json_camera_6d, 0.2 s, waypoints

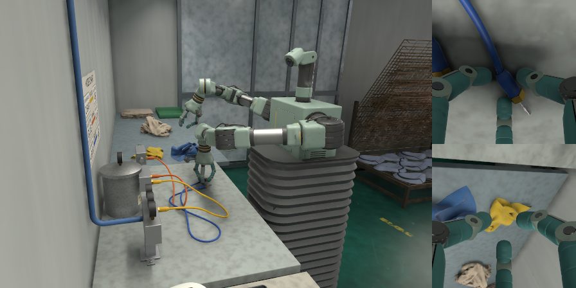R -172 -109 1623, -49 78 39, -87 -48 -13, 31, tips 0 -24 147, 20 12 147, -21 12 147. L -59 175 1468, -3 96 29, -80 -20 56, 31, tips 0 24 146, 21 -12 146, -21 -12 146. Base. Camera 608, 3 -96 -29
{"right": {"position": [-0.172, -0.109, 1.623], "rotation": [-0.088, 0.398, -0.913, -0.866, -0.484, -0.127], "gripper": 0.031, "thumb": [0.000, -0.024, 0.147], "index": [0.020, 0.012, 0.147], "middle": [-0.021, 0.012, 0.147]}, "left": {"position": [-0.059, 0.175, 1.468], "rotation": [-0.597, 0.217, -0.772, -0.802, -0.195, 0.565], "gripper": 0.031, "thumb": [0.000, 0.024, 0.146], "index": [0.021, -0.012, 0.146], "middle": [-0.021, -0.012, 0.146]}, "base": [0.000, 0.000, 0.000]}

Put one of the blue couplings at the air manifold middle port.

{"right": {"position": [-0.172, -0.109, 1.622], "rotation": [-0.078, 0.399, -0.914, -0.867, -0.479, -0.135], "gripper": 0.032, "thumb": [0.000, -0.024, 0.147], "index": [0.020, 0.012, 0.147], "middle": [-0.021, 0.012, 0.147]}, "left": {"position": [-0.059, 0.176, 1.469], "rotation": [-0.597, 0.217, -0.773, -0.802, -0.195, 0.565], "gripper": 0.019, "thumb": [0.000, 0.016, 0.147], "index": [0.015, -0.009, 0.147], "middle": [-0.015, -0.009, 0.147]}, "base": [0.000, 0.000, 0.000]}
